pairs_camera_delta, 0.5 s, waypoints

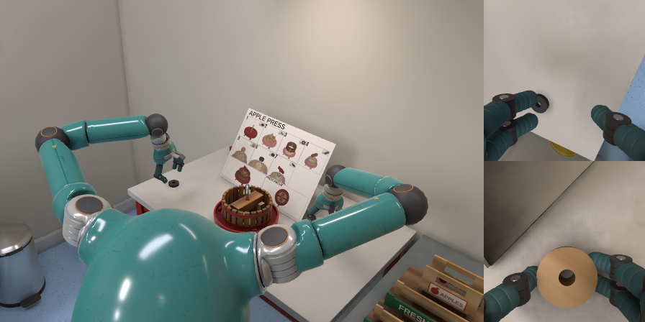R 279 208 1410, -4 69 72, 100 2 3, 41, tips 0 -28 145, 12 29 146, -12 30 146. L -250 43 1448, 6 66 75, -55 65 -52, 48, tips 0 33 145, 12 -33 147, -12 -32 146. Base. Camera 882, 4 -87 -49

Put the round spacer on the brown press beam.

R: position x=+0 y=-12 z=-8 rotation rx=+0.0 ry=-0.2 rz=-0.1 grip=-15 thumb thumb_x=+0 thumb_y=+21 thumb_z=-7 index index_x=+0 index_y=-18 index_z=-5 middle middle_x=+0 middle_y=-19 middle_z=-5 | L: position x=+0 y=+0 z=+0 grip=-1 thumb thumb_x=+0 thumb_y=+0 thumb_z=+0 index index_x=+0 index_y=+0 index_z=+0 middle middle_x=+0 middle_y=+0 middle_z=+0 | base forward=+0 left=+0 turn_left=+0.0
